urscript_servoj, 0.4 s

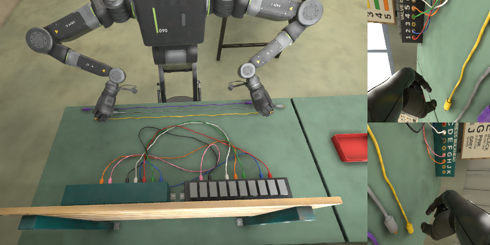R joints 72 67 -116 135 0 -95 64, 342 -372 53, 10 -71 -69, 99 12 2, 9, tips 15 30 124, 15 64 125, 6 44 74, -10 40 66, -22 39 59. L joints 77 77 -121 130 -2 -81 61, 354 430 51, 12 71 -70, -99 14 -3, 9, tips 15 -30 124, 16 -64 125, 6 -43 74, -10 -40 66, -21 -39 59. Torso joints 326. Base. Camera 832 32 809, -50 -1 -87, 4 100 -3
servoj([1.2480, 1.1778, -2.0274, 2.3496, 0.0029, -1.6606, 1.1111]) # right
rq_move(231) # right
set_thumb([0.015, 0.030, 0.124]) # right
set_index([0.015, 0.064, 0.125]) # right
set_middle([0.006, 0.044, 0.074]) # right
set_ring([-0.010, 0.040, 0.066]) # right
set_little([-0.022, 0.039, 0.059]) # right
servoj([1.3494, 1.3476, -2.1072, 2.2741, -0.0326, -1.4078, 1.0657]) # left
rq_move(232) # left
set_thumb([0.015, -0.030, 0.124]) # left
set_index([0.016, -0.064, 0.125]) # left
set_middle([0.006, -0.043, 0.074]) # left
set_ring([-0.010, -0.040, 0.066]) # left
set_little([-0.021, -0.039, 0.059]) # left
set_torso([0.326])
set_base([0.000, 0.000, 0.0000])

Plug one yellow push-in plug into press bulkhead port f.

servoj([1.1871, 1.1928, -2.0282, 2.3276, 0.0018, -1.7155, 1.2004]) # right
set_index([0.014, 0.065, 0.125]) # right
set_little([-0.021, 0.039, 0.059]) # right
servoj([1.2947, 1.3312, -2.1119, 2.2543, -0.0243, -1.4921, 1.1608]) # left
set_little([-0.022, -0.039, 0.059]) # left
set_base([0.000, 0.000, 0.0002])
